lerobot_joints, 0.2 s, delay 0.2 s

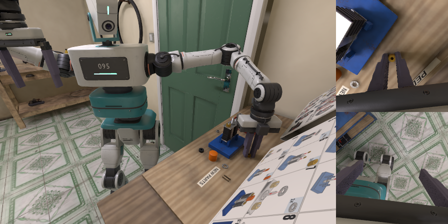R joints 132 44 -87 114 -48 105 -103, 304 -165 1158, 0 0 -100, 0 -100 0, 128. L joints 48 101 -63 95 96 -75 -7, 312 595 867, 0 0 -100, 3 100 0, 16. Torso joints 342. Camera 784 307 1309, -88 -6 -48, -5 100 -2
{"right_j1.pos": 132.0, "right_j2.pos": 43.9, "right_j3.pos": -87.1, "right_j4.pos": 114.3, "right_j5.pos": -47.9, "right_j6.pos": 104.9, "right_j7.pos": -102.9, "right_grip.pos": 100, "left_j1.pos": 47.6, "left_j2.pos": 101.2, "left_j3.pos": -62.8, "left_j4.pos": 94.9, "left_j5.pos": 96.4, "left_j6.pos": -74.8, "left_j7.pos": -6.8, "left_grip.pos": 12, "t1.pos": 342.1}

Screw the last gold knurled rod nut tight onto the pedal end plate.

{"right_j1.pos": 132.0, "right_j2.pos": 44.0, "right_j3.pos": -87.1, "right_j4.pos": 114.3, "right_j5.pos": -47.9, "right_j6.pos": 104.9, "right_j7.pos": -102.9, "right_grip.pos": 100, "left_j1.pos": 48.4, "left_j2.pos": 102.0, "left_j3.pos": -60.6, "left_j4.pos": 95.4, "left_j5.pos": 96.9, "left_j6.pos": -77.7, "left_j7.pos": 1.2, "left_grip.pos": 0, "t1.pos": 342.1}
